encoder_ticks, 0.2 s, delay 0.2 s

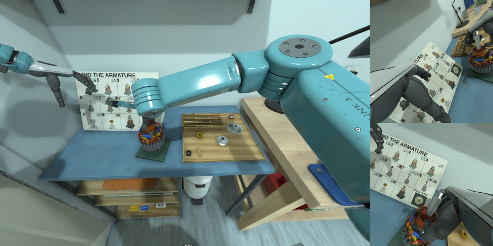R joints 117 9 -104 99 61 -74 124, 556 48 988, 14 32 -94, 94 -34 3, 23, tips 16 20 107, 17 73 108, 6 44 73. L joints 103 33 -63 38 101 -83 -39, 667 290 1067, -5 -14 -99, -68 73 -7, 96, tips 15 12 123, 21 -106 124, 4 -106 125. Torso joints 244. Base. Head -12 42. Camera 176 -17 1305, 73 -15 -67, -21 -98 0
3381,2151,859,3170,2739,1201,3459,23,16,20,107,17,73,108,6,44,73,3224,2429,1332,2486,3199,1099,1606,96,15,12,123,21,-106,124,4,-106,125,244,0,0,2048,1911,2526

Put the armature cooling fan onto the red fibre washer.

3424,2165,868,3181,2782,1198,3442,23,17,20,107,17,74,108,6,44,74,3228,2430,1333,2489,3199,1097,1609,96,15,12,123,21,-106,124,4,-106,125,241,0,0,2048,1912,2526
